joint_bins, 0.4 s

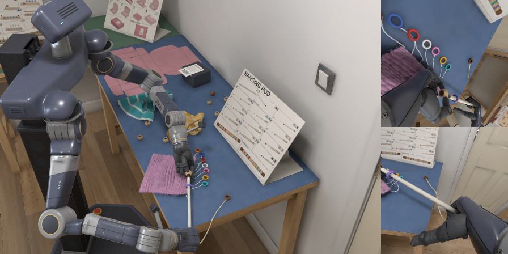R joints 88 43 -79 79 83 -64 -29, 464 -341 778, -3 42 -90, 97 23 7, 36, tips 60 -13 115, 21 42 62, 5 33 87, -10 37 59, -15 24 69. L joints 37 48 -97 93 65 -37 138, 450 -100 844, 9 -99 -6, -27 -8 96, 9, tips 17 -30 107, 18 -63 109, 6 -45 64, -10 -42 57, -21 -41 52. Torso joints 543. Base. Camera 560 -1169 1953, -7 77 -63, 100 7 -2

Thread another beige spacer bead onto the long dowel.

128 128 128 128 128 128 128 95 128 128 128 128 128 128 128 128 128 128 128 128 128 128 128 126 125 131 132 108 123 148 0 128 128 128 128 128 128 128 128 128 128 128 128 128 128 128 128 128 128 128
